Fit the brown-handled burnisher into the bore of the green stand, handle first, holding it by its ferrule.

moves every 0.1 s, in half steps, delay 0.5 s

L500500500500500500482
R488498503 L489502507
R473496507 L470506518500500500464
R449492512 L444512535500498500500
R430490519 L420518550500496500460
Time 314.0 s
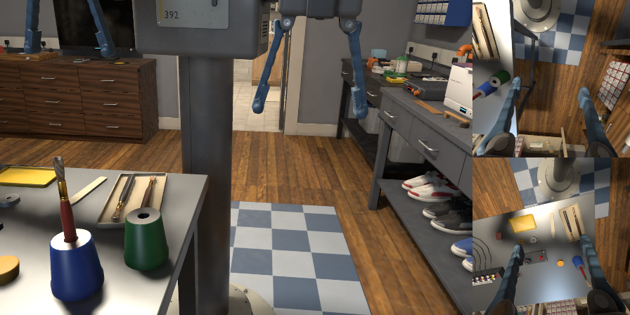C522 R427519415500600500599500488124e352472447 L525533374500600500599500488124e598481414

R422488520 L403524560500494500472
R424488519 L391528568500494500471
R437490516 L386532570500492500500
R453492514 L386536572500490500479e411512446
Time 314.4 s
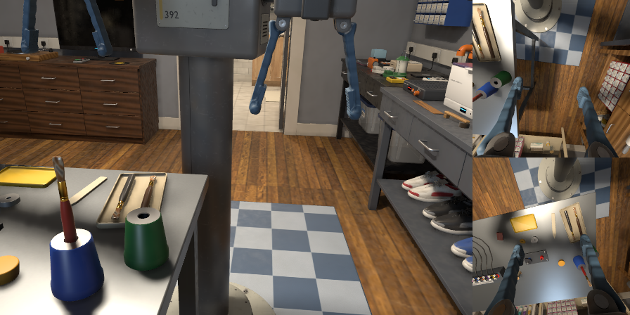C522 R425519416500600500599500488124e351472448 L523533376500600500599500488110e597481413

R471496510 L386540572502490502500e403518447
R484498504 L388544570502490502479e397522452
L390548570502490502500e392524457
L389554568500488502500e388528461
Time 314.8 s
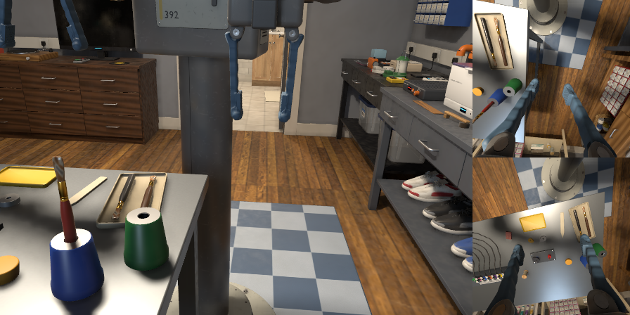C522 R413517419500600500599500488124e343470458 L507537385500600499600499491051e589481406

L393562567500488502500e387538469
L397572565500488502500e388546477
L408578558500488502500e398554486
L420580550500490502500e411560495
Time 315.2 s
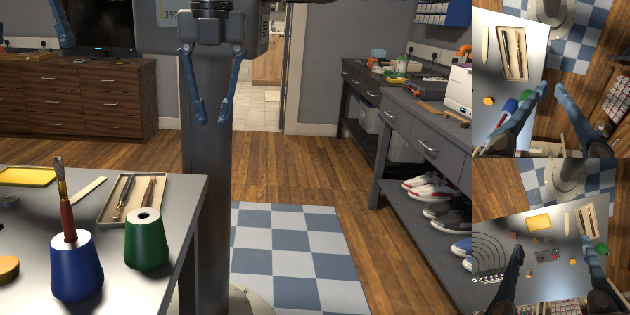C522 R408516420500600500599500488124e339469464 L488544397501600500600499497014e574483397

L436576540500492502500
L453568530500494502500
L470554520
L481536510
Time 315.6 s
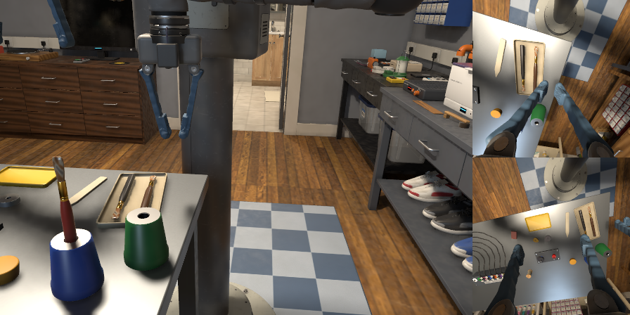C522 R408516420500600500599500488124e339469464 L471554408501600500600499504015e555488391

L491520505
hold
L500504500
hold
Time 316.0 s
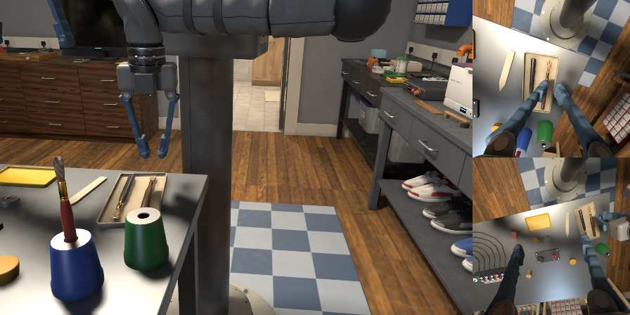C522 R408516420500600500599500488124e339469464 L461566414501600500600499508015e541496391

hold
L500504500
L498522500
L498542500
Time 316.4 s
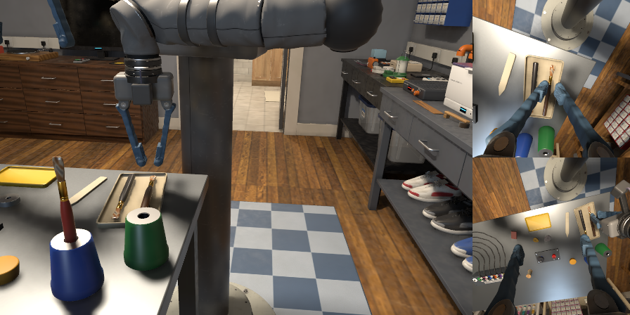C522 R408516420500600500599500488124e339469464 L459570415500600500600500509015e539500391

L498556500
L498560500e504550514
L500550500e504544514
L500538500
L500524500
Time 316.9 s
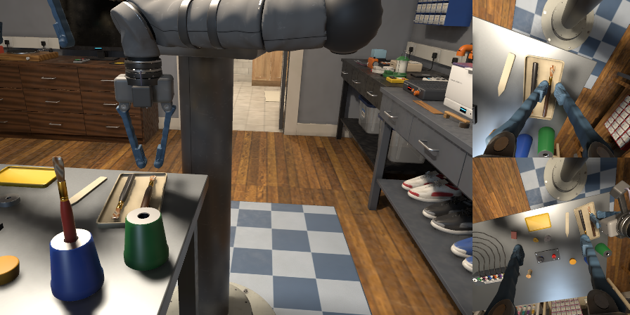C522 R408516420500600500599500488124e339469464 L459572415500600500600500509015e539501391

L500516498
L500510500
L500506500500500500493
hold
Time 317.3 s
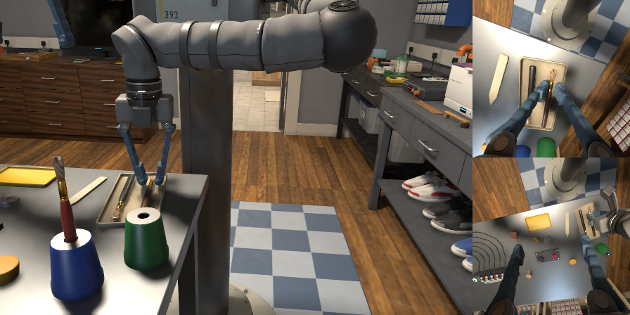C522 R408516420500600500599500488124e339469464 L459581415500600501600500509015e539508393

hold
hold
hold
hold
L500494500502500502500
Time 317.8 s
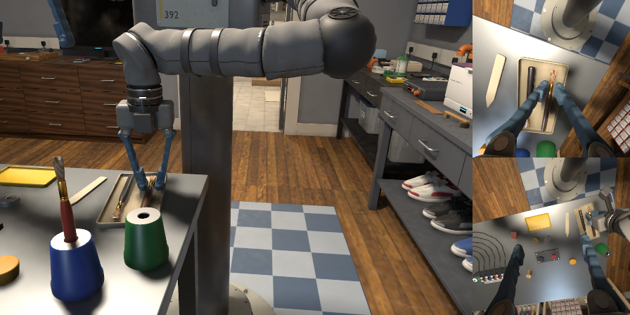C522 R408516420500600500599500488124e339469464 L458583415500600500600500509014e539510394

L500482502504500503500
L500468500511498509500
L500460500516498514500
L500460498523498521500
L500462498527498527500
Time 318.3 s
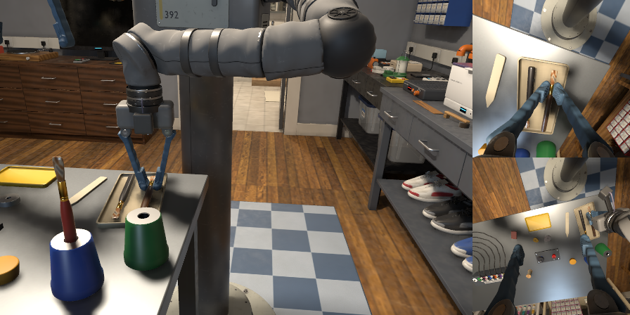C522 R408516420500600500599500488124e339469464 L458583415500600500600500509008e539510394

L498462496532496532500
L497460494533492536500
L499460490533490538500
L499460488533488538500e581536538
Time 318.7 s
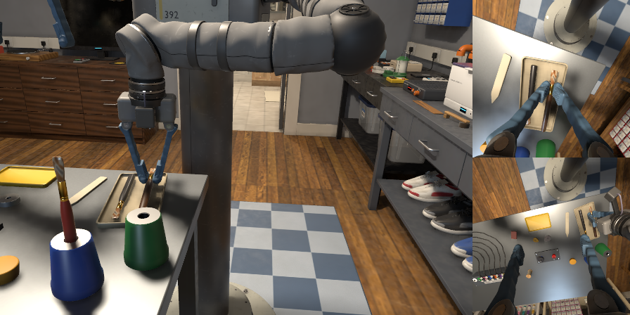C522 R408516420500600500599500488124e339469464 L458578415495600506599505510008e543509394

L500460486533488538500
L500462484535486536500
L500462482535484536500
L500462480534482534500
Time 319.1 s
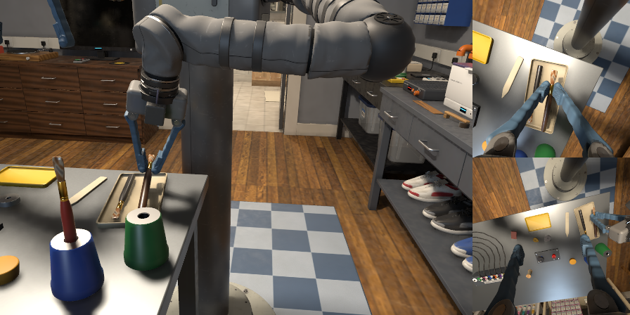C522 R408516420500600500599500488124e339469464 L458572414477595523597520514008e555512397

L499464478532480534500
L499464476534478532500
L501466474534476532500
L501462472534476530500
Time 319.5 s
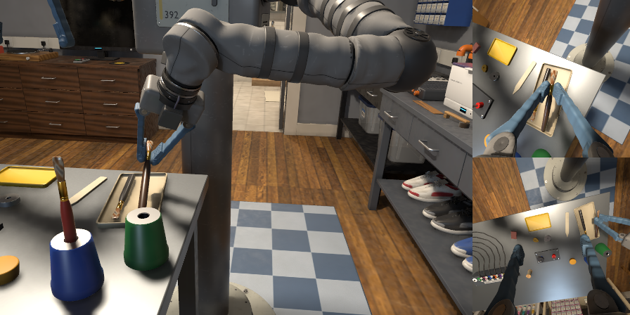C522 R408516420500600500599500488124e339469464 L458565412456582537590536526008e567517403

L502458469534474530500
L502450468534474528500
L504444463535472526500
L505438457535472526500
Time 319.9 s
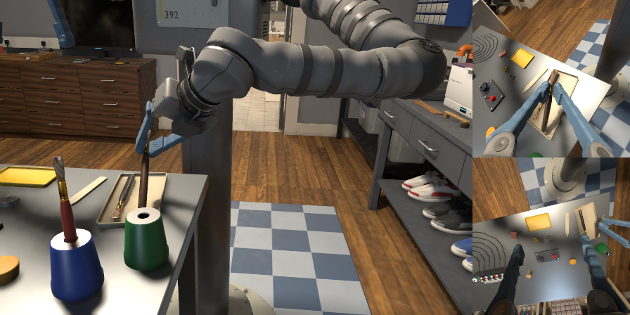C522 R408516420500600500599500488124e339469464 L458559409438564545578545543008e576521409

L506434451535470524500
L509430442535470522500
L512432432535468520500
L515436422534468518500e511518523
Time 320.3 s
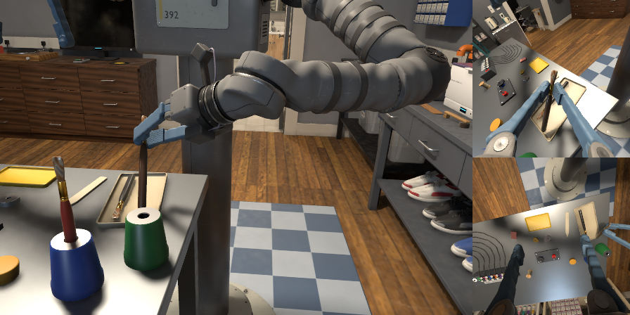C522 R408516420500600500599500488124e339469464 L459552404422544545563547562008e581525415

L519444409534466518500e497536529
L522452399536466516500e488546530
L525466392536464514500e481548528
L523480394536464512500e477548527
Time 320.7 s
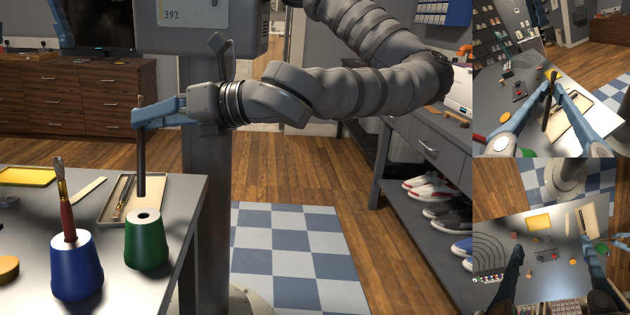C522 R408516420500600500599500488124e339469464 L460541396411525538545540580008e585527419

L521492405533466510500e479544527
L517498421531468508500e485534522
L513502438525474505500e494520517
L509504455521478504500e501510512
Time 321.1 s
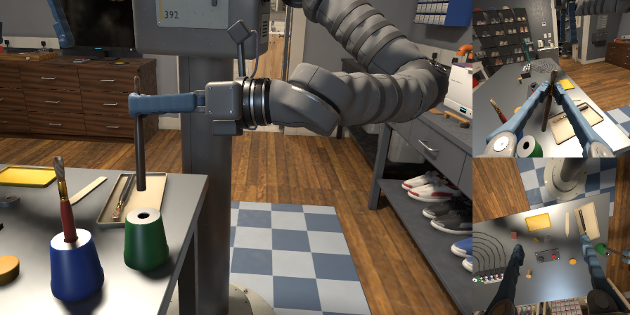C522 R408516420500600500599500488124e339469464 L463532381403510524526526593008e586531423

L506504469514484502500
L504504481
L501506492504494501500
L500508496
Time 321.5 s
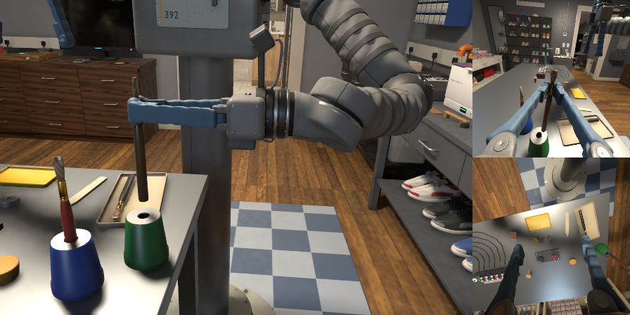C522 R408516420500600500599500488124e339469464 L466531366400502507507508599008e582538427

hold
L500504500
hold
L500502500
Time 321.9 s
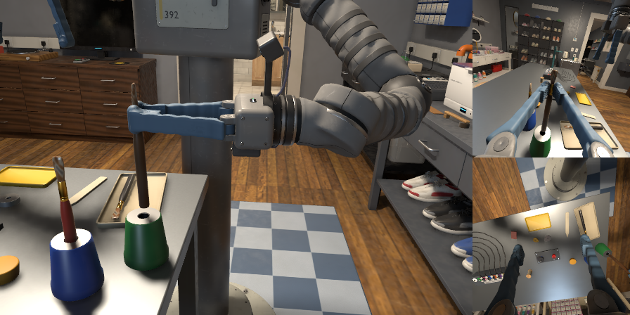C522 R408516420500600500599500488124e339469464 L467531361400500499499501600008e582539428

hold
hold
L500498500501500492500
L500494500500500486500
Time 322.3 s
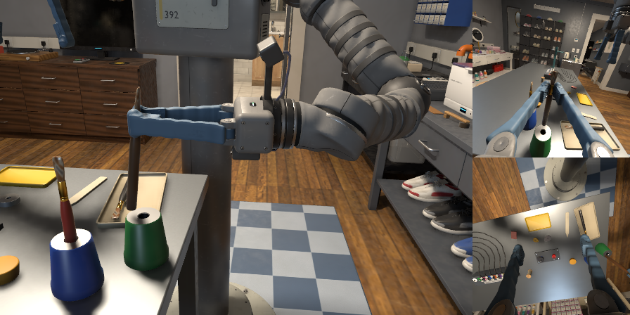C522 R408516420500600500599500488124e339469464 L467532361400500498498500600008e582539429

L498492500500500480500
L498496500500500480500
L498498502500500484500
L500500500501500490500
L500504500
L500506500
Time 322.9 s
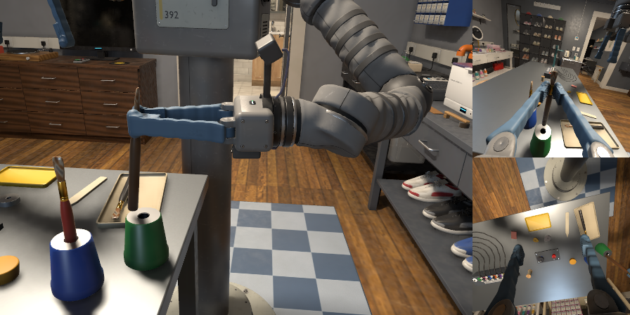C522 R408516420500600500599500488124e339469464 L467532360400503498498500600008e583538428

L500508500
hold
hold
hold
